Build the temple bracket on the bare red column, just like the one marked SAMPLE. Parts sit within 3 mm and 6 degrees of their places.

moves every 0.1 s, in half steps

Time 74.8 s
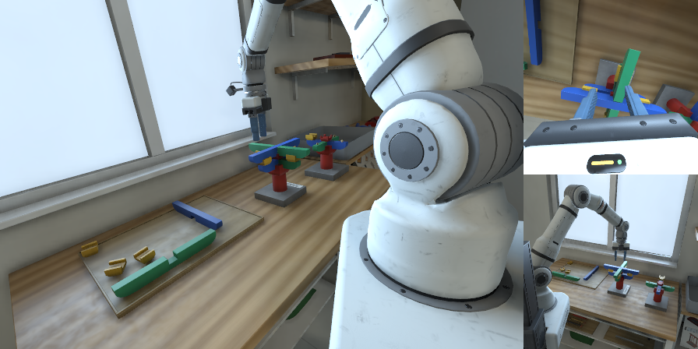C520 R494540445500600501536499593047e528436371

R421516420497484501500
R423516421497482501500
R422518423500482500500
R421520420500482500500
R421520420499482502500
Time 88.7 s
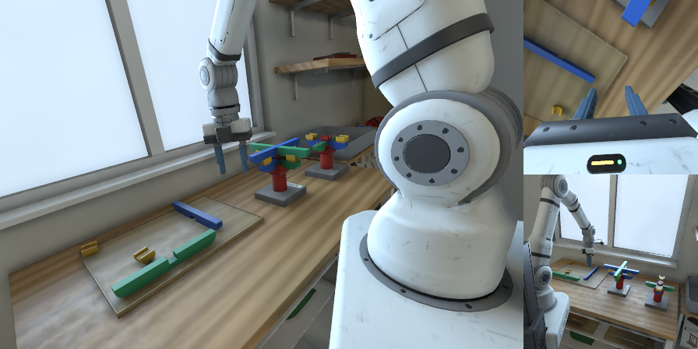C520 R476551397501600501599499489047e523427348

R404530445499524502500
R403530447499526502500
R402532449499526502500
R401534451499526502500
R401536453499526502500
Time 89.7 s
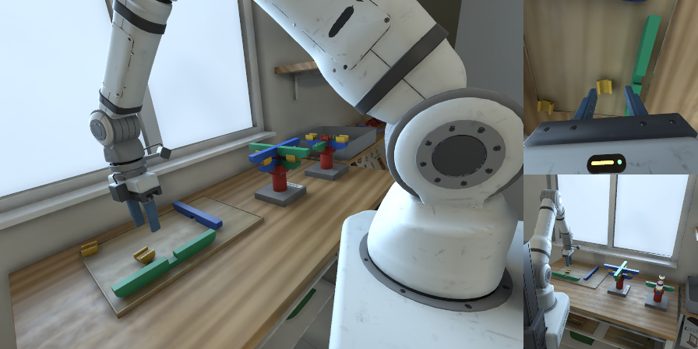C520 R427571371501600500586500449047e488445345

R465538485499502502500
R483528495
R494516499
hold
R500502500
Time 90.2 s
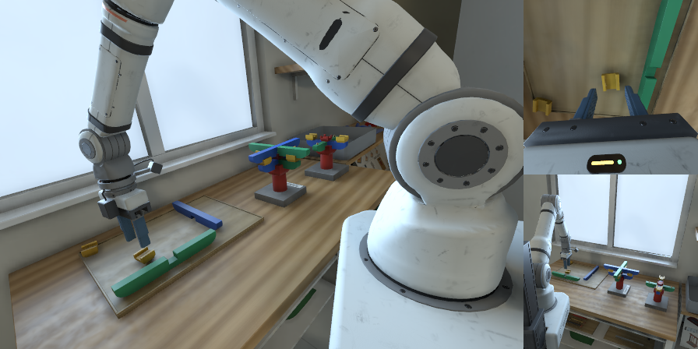C520 R422577369500600500586500448047e483451345

hold
hold
R502508501
R504518502
R505532504500502500500
R504540506
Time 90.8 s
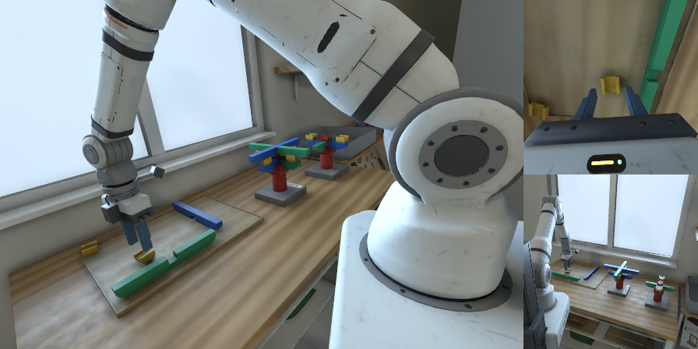C520 R423581369500600500585500448047e481453346

R503538503
R500532500
R500520500
R500512500
R500504500
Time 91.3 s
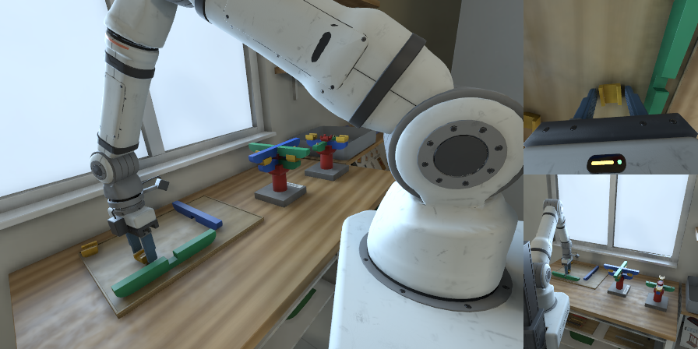C520 R423588369500600500585500447047e478457348

hold
R500500500500500500460
R500500500500500500460
R500500500500500500460
hold
R500500500500500500463
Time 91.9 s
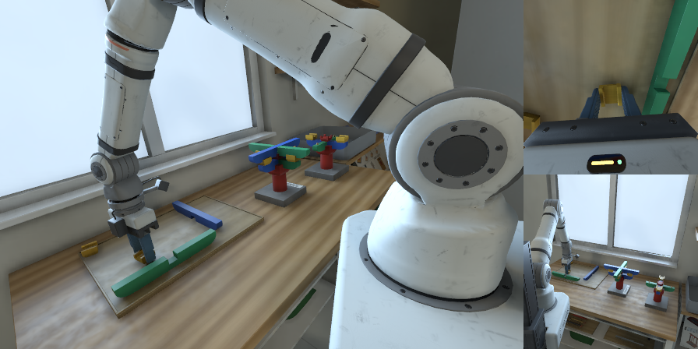C520 R423589369500600500585500447034e478457348

hold
hold
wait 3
R502486501
R504468502
R510440507
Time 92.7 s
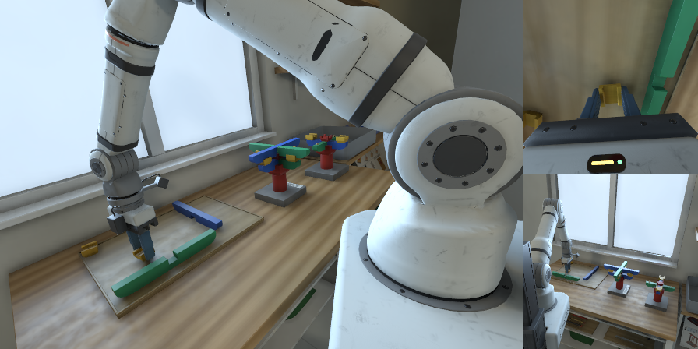C520 R423586370500600500585500447033e479455347

R520420515
R535410530500502500500
R552412542
R561420550500504500500
R569430558501504498500
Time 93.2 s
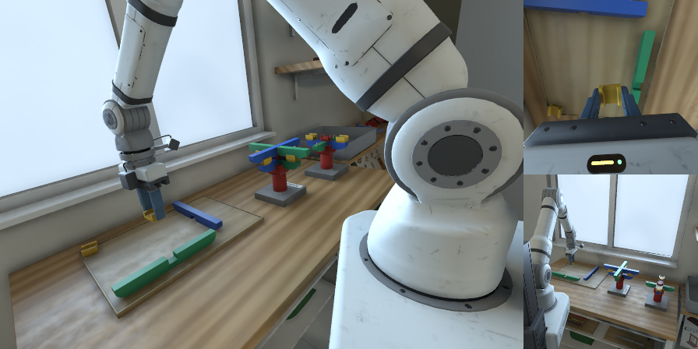C520 R434564378499600500584501446033e495441347

R573440562501504498500
R576446566499504497500
R580452567500504500500
R581456570500504500500
R584460569501504498500
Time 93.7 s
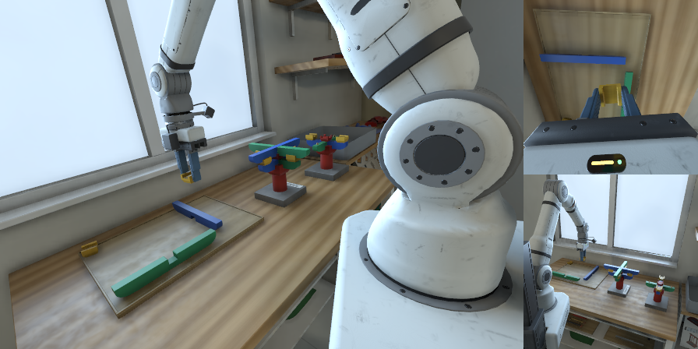C520 R452551394499600500582501443033e512432351

R583464571501504498500
R584468573501504498500
R586472572501504498500
R586474572
R584478573501504498500
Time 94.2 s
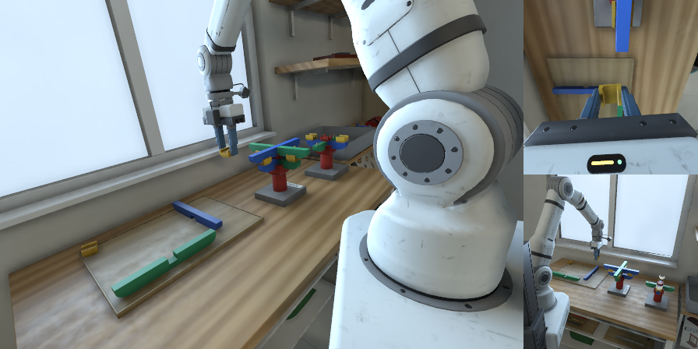C520 R477541415500600500580500440033e524429354

R586480574
R586484574500504500500
R588484575502504501500
R588488575501504498500
R586490574501504498500
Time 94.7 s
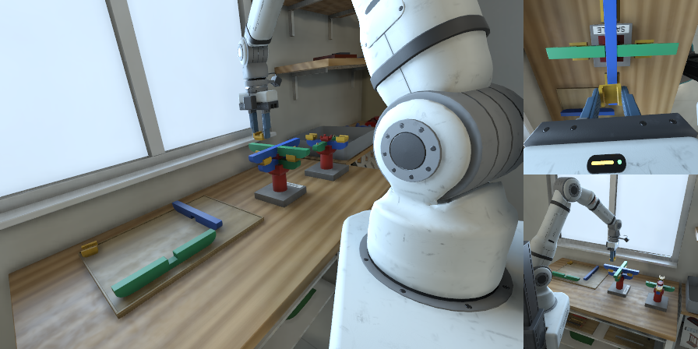C520 R500537435499600500578500437033e533430362

R586494574501504498500
R588496575501504498500
R588500575501504498500
R588504575500504500500
R588508573502504501500
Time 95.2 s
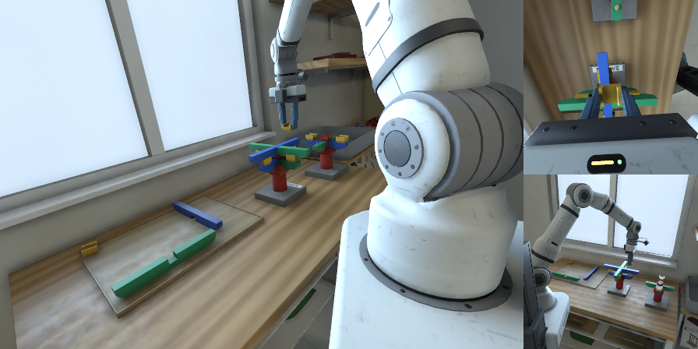C520 R523536455500600499576500435033e540435374

R586514572503504499500
R584522573501504498500
R579532569
R572540561
R552546542503502499500
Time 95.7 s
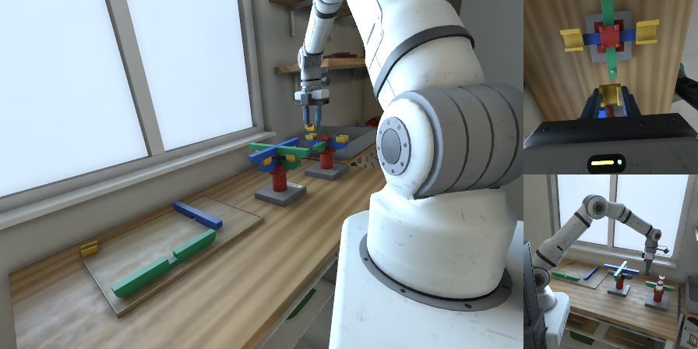C520 R545543474500600499574500433033e549447389

R532548527
R513538514
R504524506500500500500
R500512500
hold
